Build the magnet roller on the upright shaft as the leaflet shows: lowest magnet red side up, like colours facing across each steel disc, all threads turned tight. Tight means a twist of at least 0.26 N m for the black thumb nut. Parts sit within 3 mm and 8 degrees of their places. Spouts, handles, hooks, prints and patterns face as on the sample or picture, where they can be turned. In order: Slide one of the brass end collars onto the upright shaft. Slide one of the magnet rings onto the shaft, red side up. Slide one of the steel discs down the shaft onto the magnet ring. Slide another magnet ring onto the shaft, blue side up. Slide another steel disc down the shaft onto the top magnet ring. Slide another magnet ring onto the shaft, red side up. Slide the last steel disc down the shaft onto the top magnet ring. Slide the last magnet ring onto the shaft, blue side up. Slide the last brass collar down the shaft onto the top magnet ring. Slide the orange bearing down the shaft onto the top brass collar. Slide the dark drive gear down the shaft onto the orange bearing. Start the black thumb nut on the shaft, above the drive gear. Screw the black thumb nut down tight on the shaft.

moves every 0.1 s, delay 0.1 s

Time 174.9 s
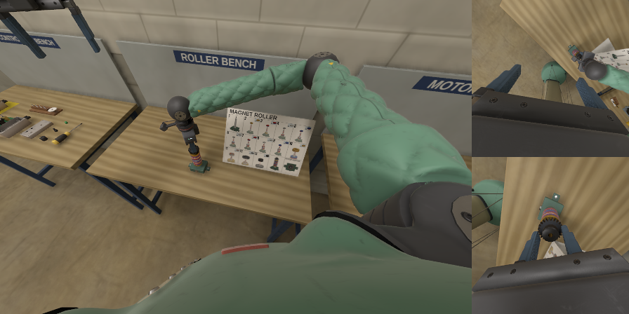C553 R449643373500600500442499582043e572561389 L396541364500600500595500531110e323504262 E482553

R502499499500445500500
R501498499500444500500e493493501
R501498499500445500500
R501498499500444500500
R502499499501443500500
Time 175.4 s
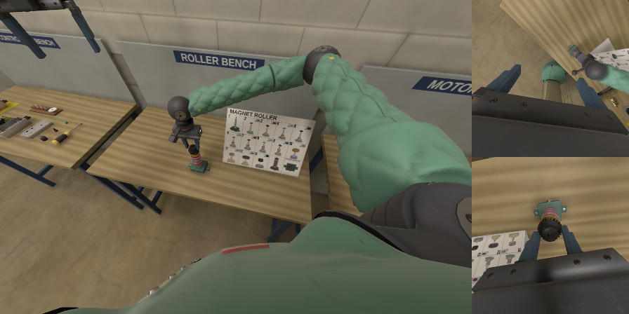C553 R449643373500600500400500494043e571558390 L396541364500600500595500531110e323505262 E482553

R501498500501443500500e494493501
R501499500500443500500
R501499499500444499500
R502499499500445500500
R501498499500446500500e495494501
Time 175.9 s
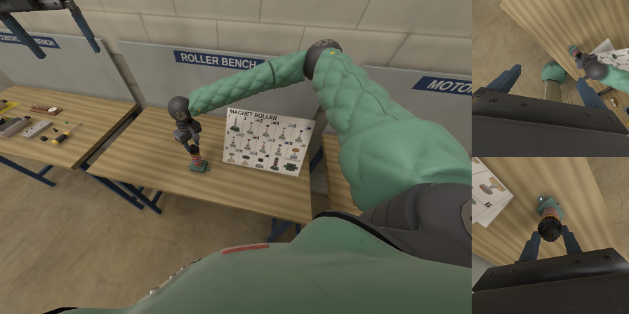C553 R449643373500600500454500411043e570554390 L396541364500600500595500531110e323505262 E482553

R501498499500465500500
R501498499501486500500
hold
R502499499500500500460
R502499499500501500460
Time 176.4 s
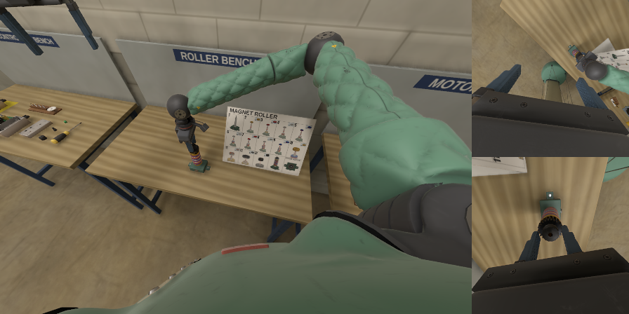C553 R449641374500600501495501400043e569550390 L396539364500600500595500531110e323504262 E482553

R501499499500501500460
R501499499500500500461
hold
hold
R501499499500502500500
R501499499500519500500
